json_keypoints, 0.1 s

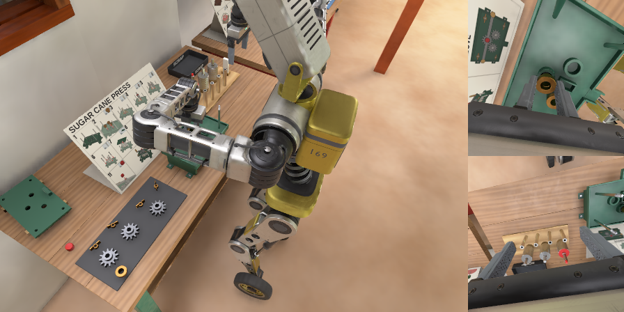R 330 -319 306, 0 0 -100, 5 100 0, 110. L 399 -39 116, 2 -3 -100, -99 -12 -1, 31. Base. Camera -20 646 975, 20 -58 -79, -92 -38 5
{"right": {"points": [330.1, -319.7, 426.3, 326.9, -384.3, 306.1, 333.7, -254.5, 306.4]}, "left": {"points": [397.4, -34.9, 235.5, 374.1, -41.5, 115.2, 424.4, -35.5, 115.9]}, "base": [0.0, 0.0, 0.000]}

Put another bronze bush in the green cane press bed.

{"right": {"points": [329.9, -319.8, 426.3, 326.7, -384.3, 306.1, 333.5, -254.5, 306.5]}, "left": {"points": [397.1, -34.6, 232.1, 389.0, -39.4, 112.0, 409.0, -37.0, 112.3]}}
